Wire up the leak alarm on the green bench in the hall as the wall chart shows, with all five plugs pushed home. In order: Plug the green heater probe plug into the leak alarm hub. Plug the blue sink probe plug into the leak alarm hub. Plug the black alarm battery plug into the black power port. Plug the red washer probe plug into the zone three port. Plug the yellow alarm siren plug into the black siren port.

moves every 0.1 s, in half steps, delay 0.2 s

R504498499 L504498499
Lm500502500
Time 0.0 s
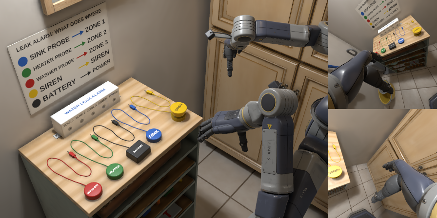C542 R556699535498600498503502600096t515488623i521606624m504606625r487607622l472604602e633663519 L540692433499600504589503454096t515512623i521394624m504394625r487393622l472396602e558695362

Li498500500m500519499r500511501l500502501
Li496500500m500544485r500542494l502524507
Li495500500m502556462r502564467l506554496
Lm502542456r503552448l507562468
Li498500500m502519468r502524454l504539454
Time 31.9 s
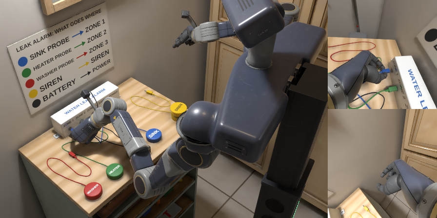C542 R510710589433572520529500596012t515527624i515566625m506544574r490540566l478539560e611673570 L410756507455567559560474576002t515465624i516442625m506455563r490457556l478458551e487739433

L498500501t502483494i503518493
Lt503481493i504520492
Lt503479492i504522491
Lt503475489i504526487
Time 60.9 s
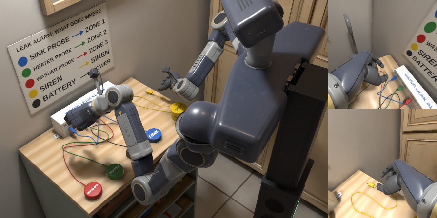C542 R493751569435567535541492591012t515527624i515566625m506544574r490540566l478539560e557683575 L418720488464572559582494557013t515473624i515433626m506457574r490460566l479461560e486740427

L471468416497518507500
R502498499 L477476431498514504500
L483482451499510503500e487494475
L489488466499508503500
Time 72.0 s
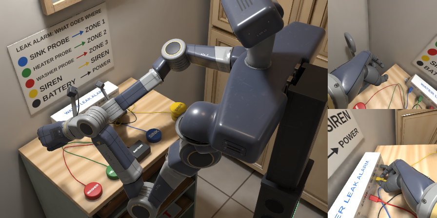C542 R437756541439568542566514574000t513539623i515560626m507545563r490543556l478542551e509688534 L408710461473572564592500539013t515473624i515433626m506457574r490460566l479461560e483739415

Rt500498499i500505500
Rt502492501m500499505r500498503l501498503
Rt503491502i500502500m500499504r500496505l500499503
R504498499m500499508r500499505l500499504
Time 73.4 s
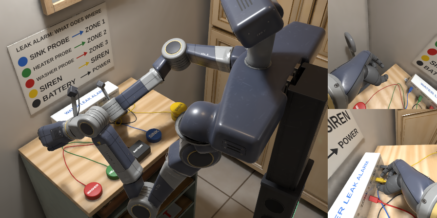C542 R437755541439568542566514574013t515527625i515567626m506543573r490540565l479539559e509687534 L408710461473572564592500539013t515473624i515433626m506457574r490460566l479461560e483739415

R535428488503488493500
R545426488504484492500
R552428488507482493500
R558434489507482493500
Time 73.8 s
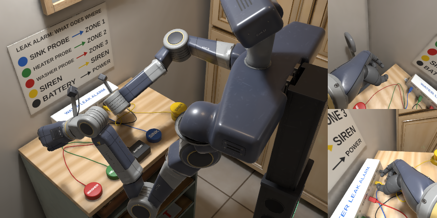C542 R442744539439569539563511577013t515527625i515567626m506543574r490540566l478539560e511679540 L408710461473572564592500539013t515473624i515433626m506457574r490460566l479461560e483739415

R560440492506484491500e524440527
R557450495504486492500e524438520
R550462495505488494500e521442512
R539474497504492495500e515454504
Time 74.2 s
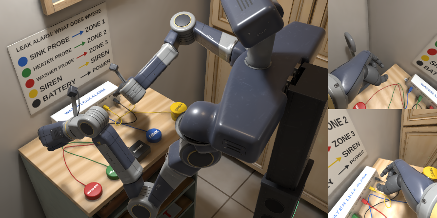C542 R454729536438570534552504585013t515527624i515567626m506543574r490540566l478539560e517667548 L409710461473572564592500539013t515473624i515433626m506457574r490460566l479461560e483739415

R526484499502494496500e510466500
R514492500e504484499
Re501498502
hold
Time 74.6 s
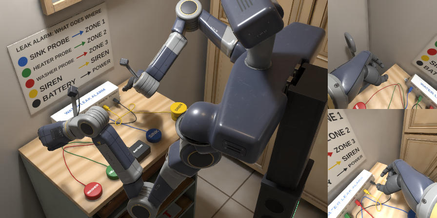C542 R462723536438572532546500589013t515527624i515567626m506543574r490540566l478539560e521656550 L409710461473572564592500539013t515473624i515433626m506457574r490460566l479461560e483739415

hold
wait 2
R503500498
R502500496
hold
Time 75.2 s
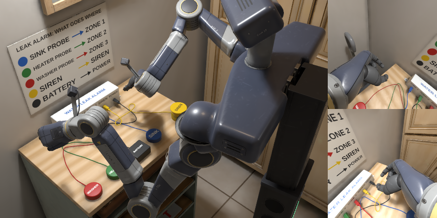C542 R462723536438572532545500589013t515527625i515567626m506543574r490540566l478539560e521656550 L408710461473572564592500539013t515473624i515433626m506457574r490460566l479461560e483739415

hold
hold
hold
hold
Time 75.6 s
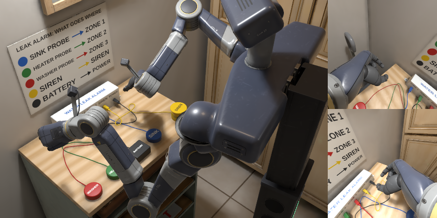C542 R462723535438572532545500589013t515527625i515567626m506543574r490540566l478539560e520656550 L408710461473572564592500539013t515473624i515433626m506457574r490460566l479461560e483739415

hold
hold
hold
hold
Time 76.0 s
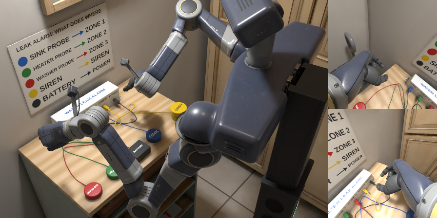C542 R462723535438572532545500589013t515527625i515567626m506543574r490540566l478539560e520656550 L408710461473572564592500539013t515473624i515433626m506457574r490460566l479461560e483739415

hold
hold
hold
hold
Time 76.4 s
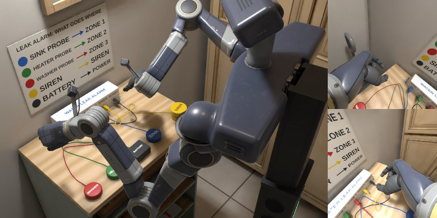C542 R462723535438572532545500589013t515527624i515567626m506543574r490540566l478539560e520656550 L408710461473572564592500539013t515473624i515433626m506457574r490460566l479461560e483739415

done
